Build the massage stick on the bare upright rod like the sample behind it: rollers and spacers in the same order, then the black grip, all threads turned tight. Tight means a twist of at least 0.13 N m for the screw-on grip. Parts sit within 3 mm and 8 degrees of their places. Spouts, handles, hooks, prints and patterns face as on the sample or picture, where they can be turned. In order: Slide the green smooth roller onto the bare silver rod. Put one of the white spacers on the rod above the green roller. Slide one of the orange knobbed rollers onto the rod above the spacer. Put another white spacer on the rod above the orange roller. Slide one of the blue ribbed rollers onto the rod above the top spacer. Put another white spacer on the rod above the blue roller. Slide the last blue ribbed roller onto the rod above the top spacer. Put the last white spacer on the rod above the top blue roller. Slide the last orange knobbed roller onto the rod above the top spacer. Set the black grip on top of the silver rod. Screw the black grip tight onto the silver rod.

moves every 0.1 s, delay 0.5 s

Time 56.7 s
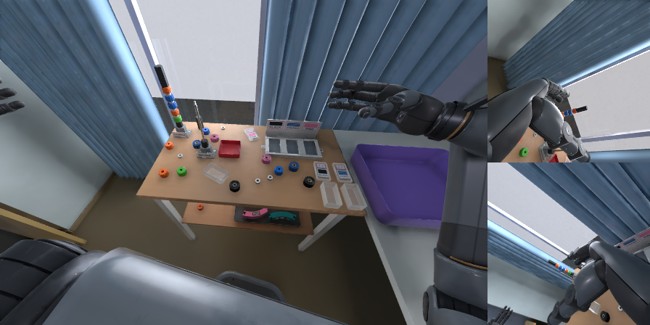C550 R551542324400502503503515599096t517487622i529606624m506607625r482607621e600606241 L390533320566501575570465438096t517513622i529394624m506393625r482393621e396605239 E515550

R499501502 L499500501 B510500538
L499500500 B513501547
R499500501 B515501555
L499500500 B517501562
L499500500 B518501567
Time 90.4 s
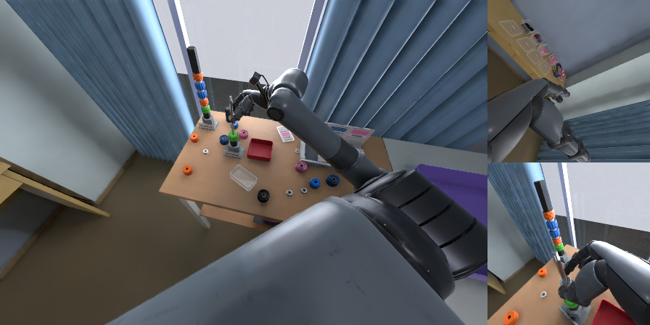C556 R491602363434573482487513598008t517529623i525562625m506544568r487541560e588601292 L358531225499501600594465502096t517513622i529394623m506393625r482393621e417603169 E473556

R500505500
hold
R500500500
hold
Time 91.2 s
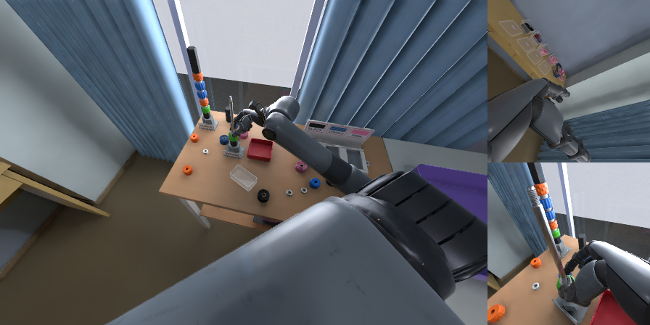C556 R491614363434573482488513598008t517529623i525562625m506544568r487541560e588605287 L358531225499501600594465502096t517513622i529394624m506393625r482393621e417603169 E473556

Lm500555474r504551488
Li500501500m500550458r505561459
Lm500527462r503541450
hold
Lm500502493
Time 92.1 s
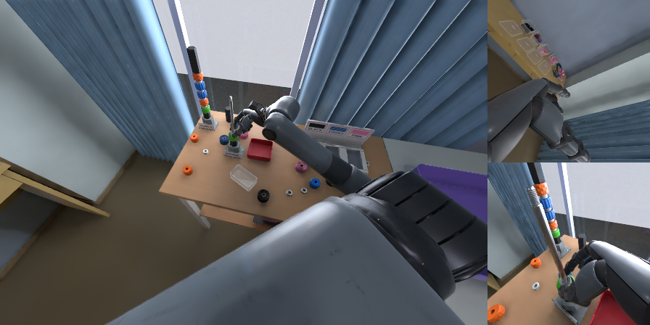C556 R491614363434573482488513598008t517529623i525562625m506544568r487541560e588605287 L358531225499501600594465502071t517513622i529395624m506456582r487460577e417603169 E473556

Ri500502500m500500499r500500499 L498508526498505502500t500489501i499511500
R501499500t500498500i500502500 L500512535497507503500t500489500i499510500
R503499501t500498500i500502500 L505518541496509504500t500491500i500504500
R505499502t500494500i501506500m500500501r500500501 L510523543495510505500t500490500i500504500
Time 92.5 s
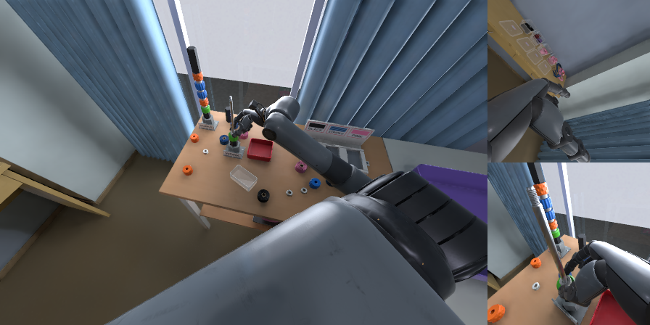C556 R491614363434573482488513598008t517528623i525562625m506544568r487541560e588605287 L358531225499501600594465502069t517512622i529397624m506456576r487460568e417603169 E473556

R510498503i501507500m500500504r500499504 L514526543495510505500t500500499i500499500
R515496505m500500505r500499505 L516527541495510505500t500494500i499510499m500500499r500499498
R524494508m500500505r500499504 L518528539496510505500t500501500i500502500r500500499e508512513
R533493511r500500503 L520529539495510505500t500497500i500501500e509512512
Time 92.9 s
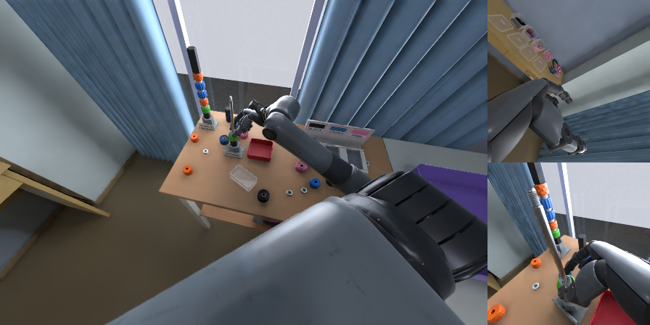C556 R491614363434573482488513598011t517526624i525565625m506544568r487541560e588604287 L358535238508505600595469494044t517496624i527416625m506456575r487460567e416605173 E473556

R541492513m500500502 L521529538495510505500t500497500i500503500
R545491514 L522531536495511505500t501484498i499516497m500500498r500500498
R542492512 L522531534495510505500t500499500i500499500m500500501r500500501
R536493510 L523532534495510505500m500500501r500500501
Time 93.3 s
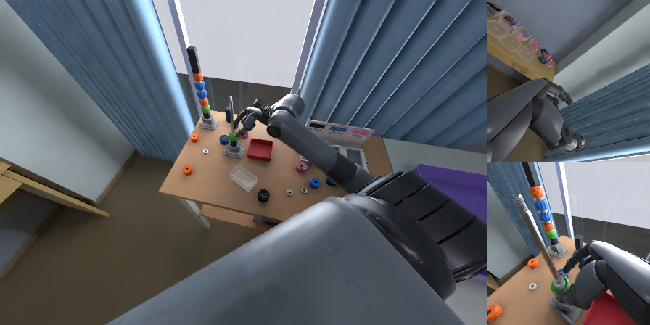C556 R496613365434573482488513598020t517521624i526571625m506544572r487540564e592602285 L365547257522514597595476481035t517490624i526421625m506456575r487460566e419610178 E473556

R525495508 L523533533495510505500
R516497506 L524533532495510505500e507505507
R508499503 L525534531495510505500e506505507
R503500501 L526534530495510505500e504503506
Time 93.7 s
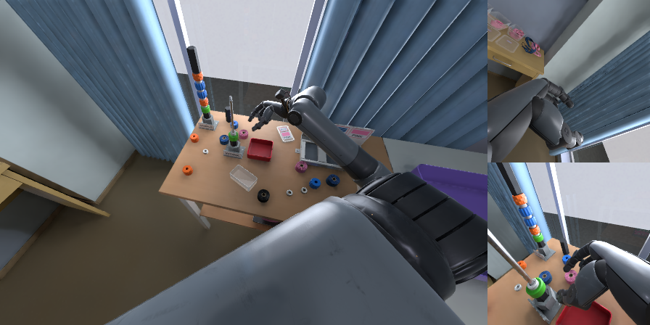C556 R514609370434573482488513598020t517521624i526572625m506544574r487540566e598597281 L375560273536522591593481468022t518481623i526430624m506456573r487460565e423613181 E473556

L526534529495510504500e503502505
L527534528495511504500e501502506
L527535528495511505500e500503507
L528536527495510506500e499503507
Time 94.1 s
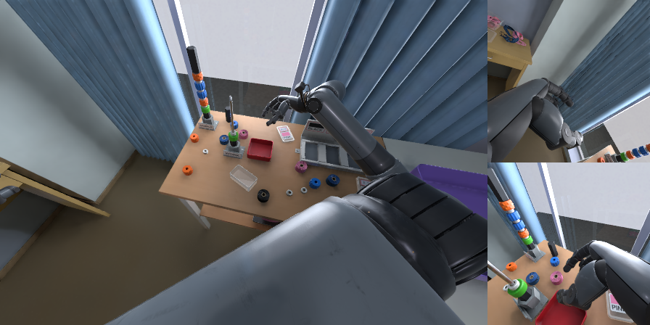C556 R524607373434573482488513598020t517521624i526572625m506544574r487540566e600595280 L386574287547532583588486455033t517487624i527420625m506456575r487460567e427615183 E473556

L528535525495510505500e499502508
L528535524495510505500e498502510
L529535524495510505500e498503511
L529536523495510505500e497503512
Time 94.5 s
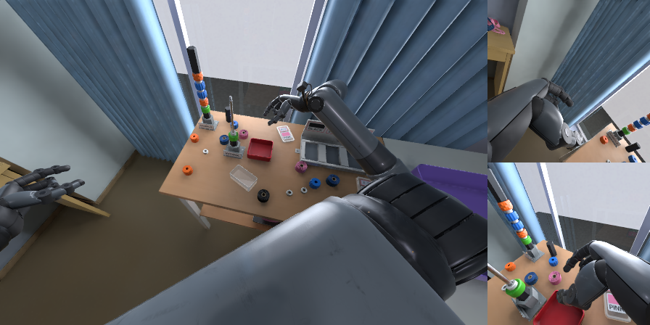C556 R525607373434573482488513598020t517521624i526572625m506544574r487540566e600595280 L398589300557541572581488443033t517488624i527420625m506456575r487460567e427617186 E473556

L529536522495510505500e497503513
L529536522495510505500e497503515
L526531519496509504500e498503515
L522526516497507503500
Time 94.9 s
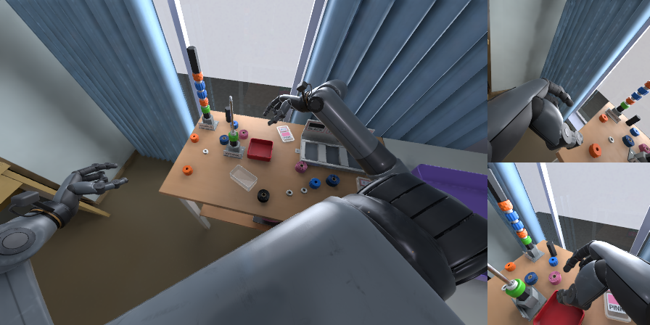C556 R524607373434573482488513598020t517521624i526572625m506544574r487540566e600595280 L411605311563551559572490432033t517488624i527420625m506456575r487460567e427618190 E473556

L516519512498505503500
L510512508498503502500
L505506504
L502502501500501500500
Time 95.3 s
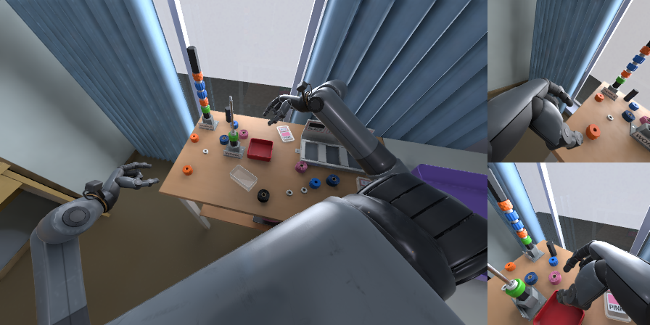C556 R524607373434573482488513598020t517521624i526572625m506544574r487540566e600595280 L423620319566558547563490423033t517488624i527420625m506456575r487460567e426619195 E473556

hold
L499499499
L500500501
L505503506
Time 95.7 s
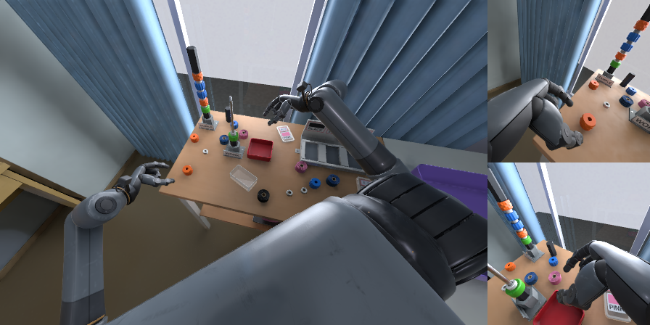C556 R524607373434573482488513598020t517521624i526572625m506544574r487540566e600595280 L430629325567563538557489418033t517488624i527420625m506456575r487460567e425620200 E473556

L511507512
L515511516501500500500e509504512
R501500500 L517514517e511505512
L516515514e509504510
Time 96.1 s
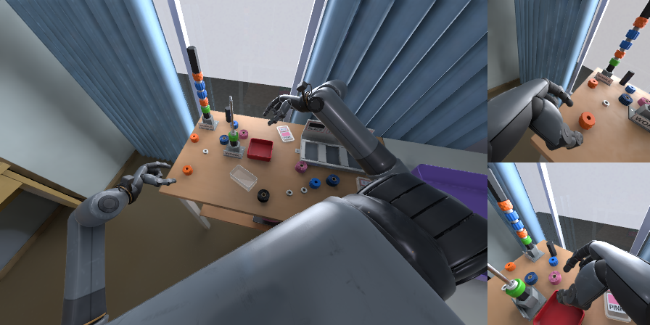C556 R524607373434573482488513598020t517521624i526572625m506544574r487540566e600595280 L431629325568563538556490418033t517488624i527420625m506456575r487460567e425620200 E473556

L512513511501500500500e507502507
R499500499 L508511507
L505509504
L503506502
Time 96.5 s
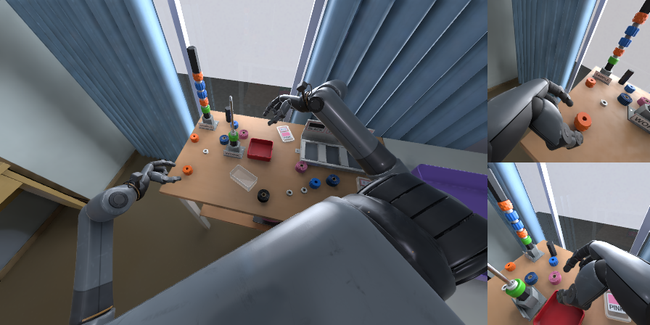C556 R524607373434573482488513598020t517521624i526572625m506544574r487540566e600595280 L435632329568563539556490418033t517488624i527420625m506456575r487460567e427621204 E473556

L501503501
L500501500
hold
hold
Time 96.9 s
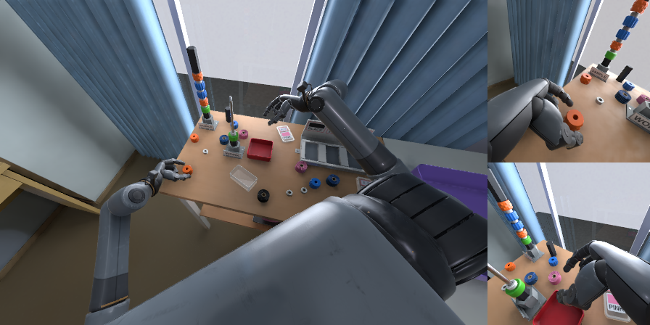C556 R525607373434573482488513598020t517521624i526572625m506544574r487540566e600595280 L440638334568562539556491418033t517488624i527420625m506456575r487460567e430622207 E473556

Lt500494500i500505500
hold
Lt500494500i500505500
Lt500496500i500506500
Lt500496500i500506500
Lt500496500i500506500
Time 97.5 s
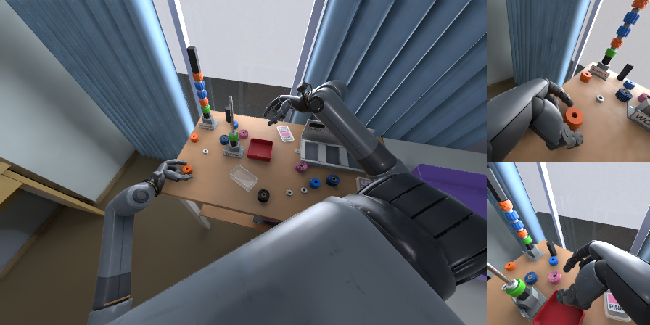C556 R524607373434573482488513598020t517521624i526572625m506544574r487540566e600595280 L441639335568562539556491418033t517487624i527420625m506456575r487460567e430622207 E473556

Lt500499500i500502500
Lt500495499i499505499m500500499r500500499
Lt500491498i499509497m500500497r500500497
Lt501489498i499511497
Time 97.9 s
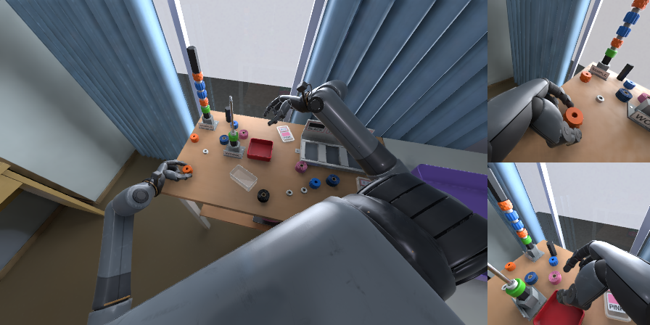C556 R524607373434573482488513598020t517521624i526572625m506544574r487540566e600595280 L441639335568562539556491418022t517481624i526428625m506456575r487460567e430622207 E473556

L500498500m500500497r500500497
L500494500t502488498i499511498m500500497r500500497
L501486501m500500497r500500497
L502477502500501500500m500500497r500500497e498500507
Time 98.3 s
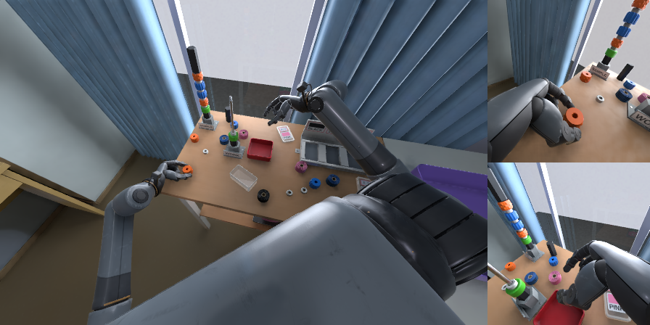C556 R524607373434573482488513598020t517521624i526572625m506544574r487540566e600595280 L441639335568562539556491418020t517480624i526430625m506456573r487460566e430622207 E473556

L503468504500504500500e494499513
L506461508500508500500m500500497r500499497e486496521
L509456512500510500500e481493530
L512453516500512500500m500500497r500499498e481491538
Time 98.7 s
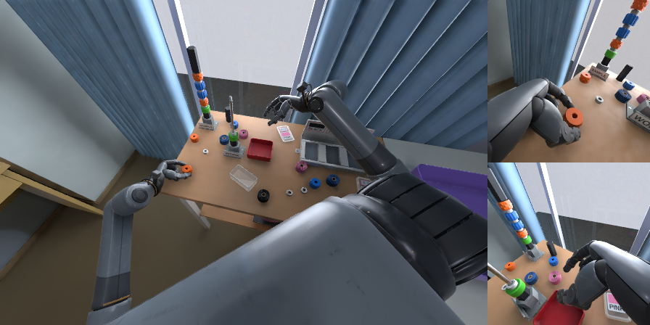C556 R525607373434573482488513598020t517521624i526572625m506544574r487540566e600595280 L441636335568562539556491418019t516479624i526431625m506456569r487460562e429622208 E473556

L515451519500513500500e483488544
L517453520500513500500e485484546
L519454521500513499500i499511497m500499499r500499499e488481547
L520454523500513499500e492478549
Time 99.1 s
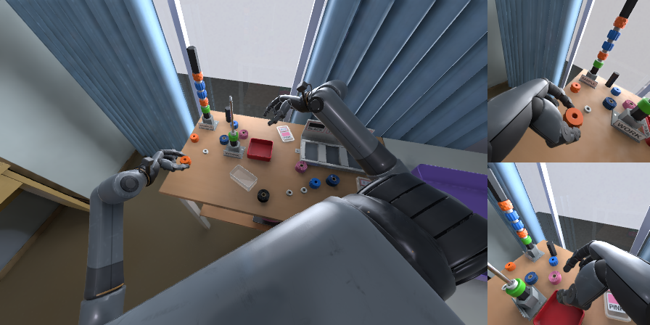C556 R524607373434573482488513598020t517521624i526572625m506544574r487540566e600595280 L443623337571562534549491413019t516479624i526431625m506456567r487459559e427621213 E473556

L521456524500513500500e488472547
L522457524501512500500e486466544
L524458524501512500500e493465543
L526460523500512500500e496461542
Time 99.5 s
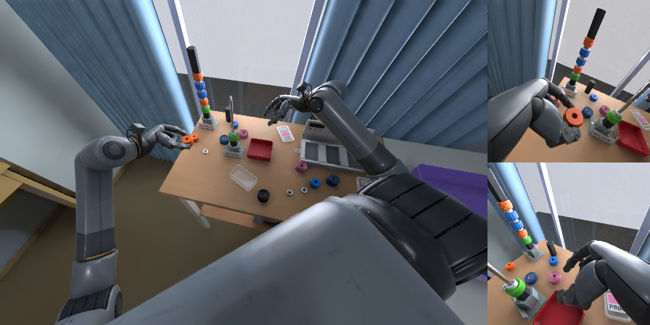C556 R524607373434573482488513598020t517521624i526572625m506544574r487540566e600595280 L451600346576562517529491405019t516479624i526431625m506456564r487458557e418614236 E473556

L528463521500511500500e500462538
L527470517501509500500e501466529
L524479511501507500500e502474520
L518487505500505500500e502483513
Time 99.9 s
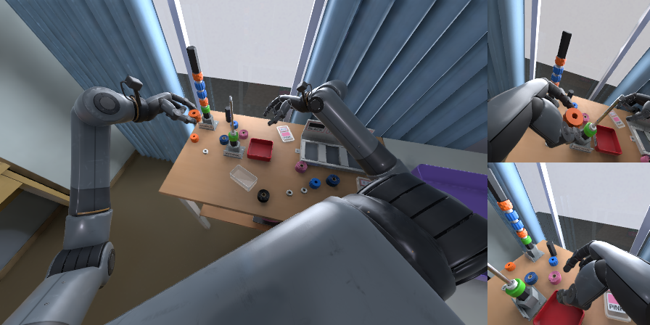C556 R525607373434573482488513598020t517521624i526572625m506544574r487540566e601595280 L462581355578563502510491401020t516479624i526431625m506455564r487458556e414600256 E473556

L512494502500503499500e500491507
hold
hold
hold
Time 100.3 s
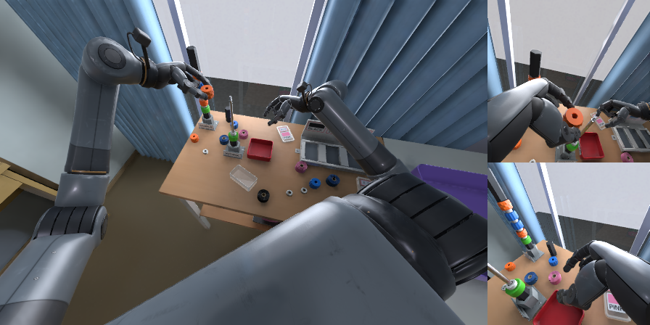C556 R524607373434573482488513598020t517521624i526572625m506544574r487540566e600595280 L472569362577563491496491400020t516479624i526431625m506455564r487458556e414587268 E473556

L506500499
L514500499e500496502
L520500499e499493503
R501500500 L522501499
